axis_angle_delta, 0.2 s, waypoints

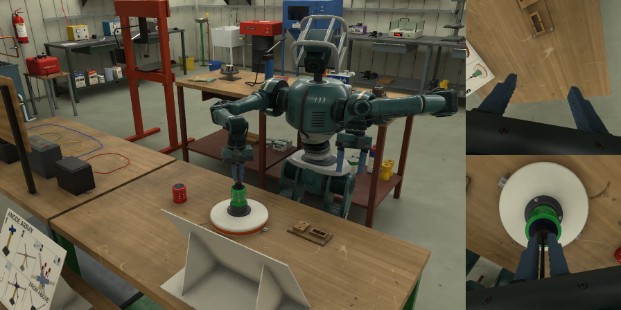R 541 -45 1087, 0 1 -100, 75 -66 -1, 14. L 394 324 1168, 32 9 -94, -78 58 -21, 72. Base. Camera 1545 765 1765, -70 -58 -41, -63 78 -3

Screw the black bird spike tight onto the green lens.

right position: 0.0 0.0 0.0; rotation: 0.00 0.00 1.00 25.5
left position: 0.0 0.0 0.0
base: 0.0 0.0 0.0
